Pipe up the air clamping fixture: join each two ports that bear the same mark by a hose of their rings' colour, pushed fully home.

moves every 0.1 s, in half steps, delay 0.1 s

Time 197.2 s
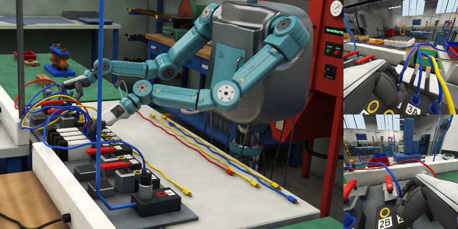C516 R406638748489575435401498514000t519537604i520553606m507544566e502606802 L442638660437575520532501595000t519463604i520447606m506456565e552601663

R503536503t501517491i503483490 Lm500499498
hold
L505528495
Rt501519490i503482489m500500499
hold
R503526505i504481488
R503520505t502520489i504481487 L505520497
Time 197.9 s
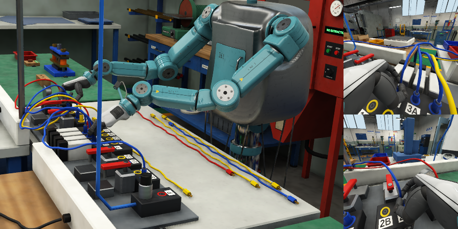C516 R406639748489575435401498514000t519537604i520553606m507545565e502606802 L442639660437575520532501595000t519463604i519447606m506455562e552601662

R501512502 L503512497
R500506502t502521488i505480486m500500499 L500504498
R500500502 L500500500t503475484i505523483
R500500500t502522487i505479485 L498500500
Rt502522486i505479484
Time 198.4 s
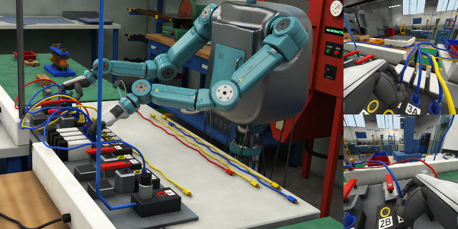C516 R406639748491576436401499514000t519537605i519553607m507545564e502606802 L442638660439576520531500595000t518463605i519447607m506455562e552601662

Rt502523485i505478483
R500502502m500500499
Rt502524484i505477482
Lt503475483
L500502500
hold
Lt503476484i505522483
Rt502521486i504480484m500500501 Lt502479487i504519486m500500501
Rt500510495i501493493m500499505 Lt501490495i502506494m500501505
Rt499495500i499509499m499501507 Lt499506500i499491499m500501506
Rt498489502i498515500m499499509 Lt498510501i498485500m500502508
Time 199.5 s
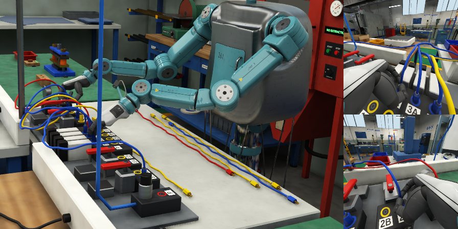C516 R406638748491576436401499514000t519537605i519553607m507544565e502606802 L442638660438576520531500595000t519463606i520446607m506455564e552601662

Rt498487503i498517501 Lt498513503i496484501m500501508
Rt499490503i499510501m500499504 Lt499509502i497491501
Rt500496500i500502501 Lt500503500i499498500m500499503
Rt500500499i500499500
Li500501500
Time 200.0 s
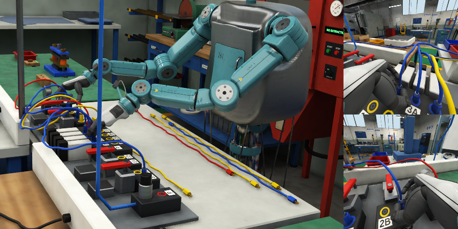C516 R406639748491576436401499514017t517524607i517569608m506543574e502606802 L442638660439576520531500595016t517475607i517431607m506457574e552601662

hold
R501496504 L504496499
R502486515500500498500 L516486496
R504476526 L525476490
R504466534 L531466485
R503456538 L536458486
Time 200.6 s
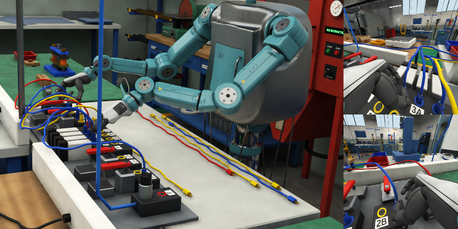C516 R406635751491577436401500514016t517525607i517569608m506543574e502605804 L446635659439576520531500595016t517475606i517432607m506456575e554602660

R503446544 L543448486
R507440547 L552440488e533508461
R510434550 L560434490
R519436548500498498500 L568438492500502498500
R534444544504496499500e512478557 L579446489500506494500
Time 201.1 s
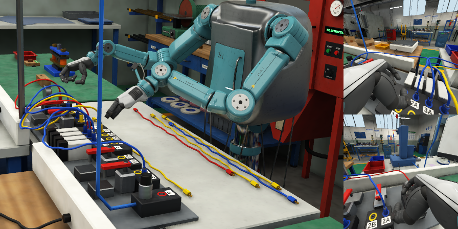C516 R408620763491577436401500514016t517525607i517569608m506543574e503602814 L459620655438576520531500595016t517475606i517432607m506456575e563605651

R546456538509492498500 L589458481496510491500
R558472533511490499500 L595472474495514488500
R565484527513488497500 L599484467495516486500
R570492524517486498500 L600492465494518484500e576488437
R573496522517484498500 L600498463494520482500
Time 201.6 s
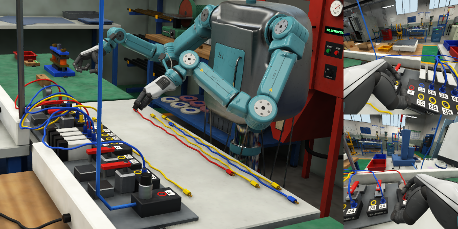C516 R422612773497582443400500506016t517525607i517569607m506543574e509597829 L483611649448582523541501591016t517475606i517432607m506456575e578607639

R574500519516484500500 L600500461492520482500
R574502519518484501500 L601502459492522483500
R576504517518484501500 L601504459490522483500
R578506518519484499500 L601508459490522483500
R576508517518484501500 L599510459489520485500e615426453
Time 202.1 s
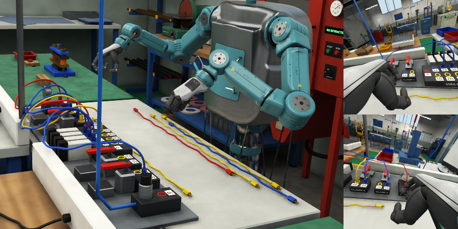C516 R442612778503590457400500492016t517525607i517569607m506543574e520594840 L511612639465591524558500582016t517475606i517432607m506456575e602600624

R574512517518484501500 L599514459489520485500e620406458
R575516515518484502500 L599516459489520485500e616384465
R563518512516486502500 L584516463489518487500e594370470
R543516509512490501500 L558514475492514492500e555378477
R529512507508494500500 L539512483495510495500e532404487
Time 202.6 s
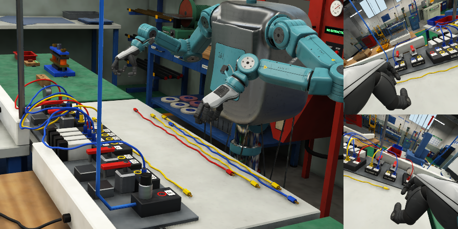C516 R461616783506596472402500479016t517525607i517569607m506543574e533593847 L535616629480596519571501570016t517475606i517432607m506456575e631574614

R525512506506494500500 L532512489497508495500e524452502
R526510504506494501500 L532512489495508495500e533502517
R530512505508494502500 L539514483493508494500
R543524509512492503500 L559526472492512492500
R555538510514488503500 L577538464488516489500
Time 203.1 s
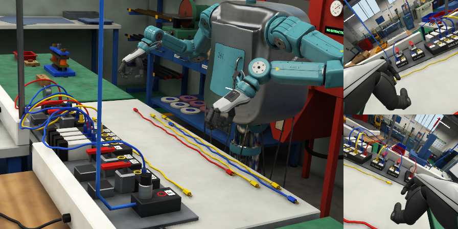C516 R467618784506597478403500475016t517525607i517569607m506543574e539593848 L543619626485597517576500565016t517475606i517432607m506456575e640565616

R560550509516486504500 L582550461486518490500
R556558508516486504500 L578558462486518490500e561536575
R551564509514488503500 L569566464488516491500e547544574
R548568508511490505500 L565568465487516493500e535538567
R544566507511490505500 L559566470487516493500e526524552
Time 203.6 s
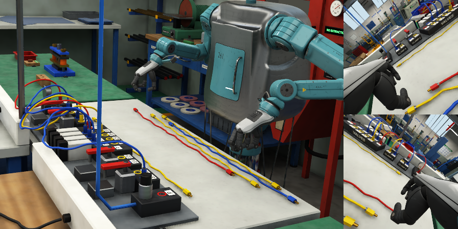C516 R483634788504600493407501463016t517525607i517569608m506543574e556594848 L565634615496600507585500552016t517475606i517432607m506456575e658577635

R538558505511490505500 L552556472489514493500e518518542
R526542502508492502500 L536542480493510496500e511518532
R518526502504496501500 L524528487495506497500e506510518
R508514502502498500500 L512514493
R504506501
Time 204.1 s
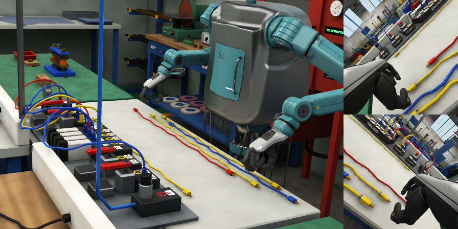C516 R490645789501600499410501457016t517525607i517569608m506543574e567594846 L575645609500600501590500544016t517475606i517432607m506456575e663582645

hold
L500500500
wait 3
R501514482502500499500t500503500i500497500
R503530464503498495500t500503499i500497499
R503536462503498495500t501509497i502491497m500500498
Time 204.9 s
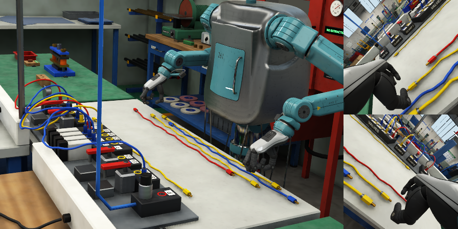C516 R490646788501600500410501457015t517526607i517568607m506543574e567595845 L576646609500600500590500544016t517475606i517432607m506456575e663581645

R503534470503500495500t500501500i500499500m500500501
R504532484t501505498i501494498m500500499
R501528494t500497502i499502502m500500501
R500522500t500498501
R498514500
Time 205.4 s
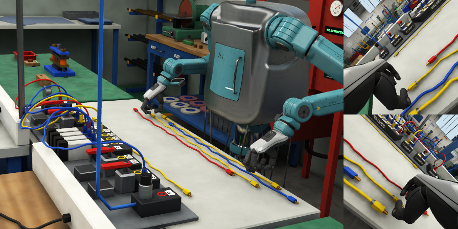C516 R491655781505600503410506457006t518532605i518562606m506543573e564602840 L576646609500600500590500544016t517475606i517432607m506456575e663581645

R491506496
R482500491i500501500
R478500488
R476500488
R476500488
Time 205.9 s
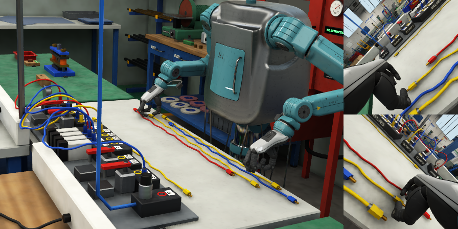C516 R488657780505600503410505457010t517529606i518565608m506543574e562604838 L576646609500600500590500544016t517475606i517432607m506456575e663581645

R476498490
R478500490
R478500488
R478500488
R476500490
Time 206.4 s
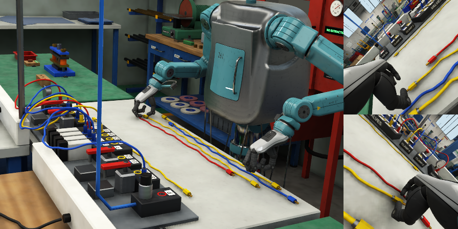C516 R482657777505600503410505457010t517529606i518565608m506543574e555607835 L576646609500600500590500544016t517475606i517432607m506456575e663581645

R476500490
R478500488
R487500493
hold
R507500504
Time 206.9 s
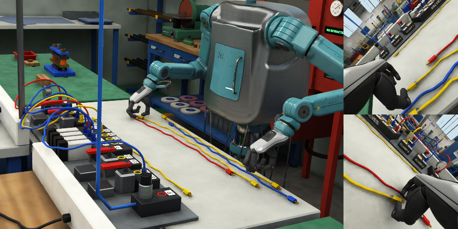C516 R477657774505600503410506457010t517529606i518565608m506543574e550610833 L576646609500600500590500544016t517475606i517432607m506456575e663581645

R516500508
R520500509
R520500509
R520500509
R520500511
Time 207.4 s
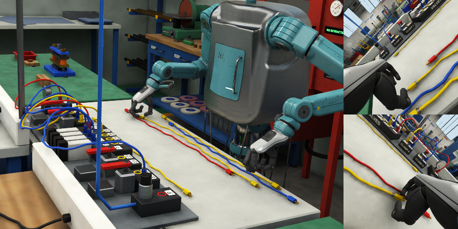C516 R480657776505600503410505457010t517529606i518565608m506543574e553608835 L576646609500600500590500544016t517475606i517432607m506456575e663581645

R520500511
R520500509
R520500509
R518502509
R511500507
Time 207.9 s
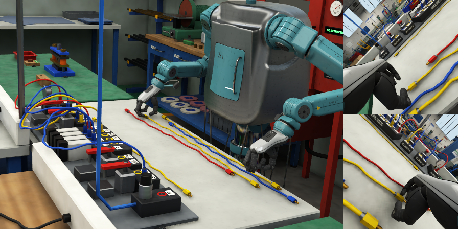C516 R486657779505600503410505457010t517529606i518565608m506543574e559606837 L576646609500600500590500544016t517475606i517432607m506456575e663581645

R503498503
R493486504500500502500
R485472509499500504500
R486464513497500503500
R490464514497500503500
